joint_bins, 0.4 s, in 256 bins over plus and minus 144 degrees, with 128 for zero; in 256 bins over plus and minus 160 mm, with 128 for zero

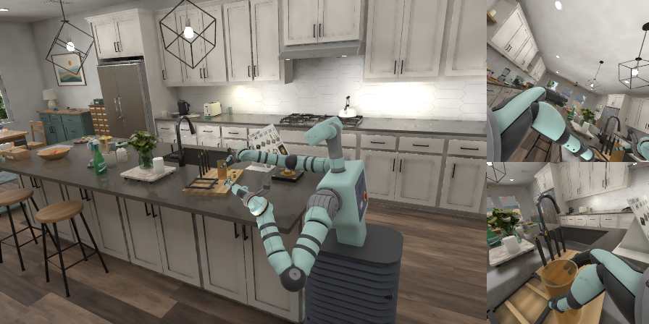R joints 87 34 -44 51 42 -75 140, 812 -208 161, 73 33 -60, 41 -91 0, 53, tips 12 5 105, 20 70 105, 6 70 105. L joints 7 59 22 144 46 -36 115, 441 248 261, 53 -84 -6, -78 -47 -42, 81, tips 13 10 103, 18 -89 104, 3 -89 105. Torso joints 209. Base. Camera -222 1365 786, 47 -83 -31, -88 -47 -6

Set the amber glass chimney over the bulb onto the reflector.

120 140 134 149 135 115 133 120 128 128 128 128 128 128 128 128 128 128 128 128 128 128 128 128 255 128 128 128 128 128 128 128 128 128 128 128 128 128
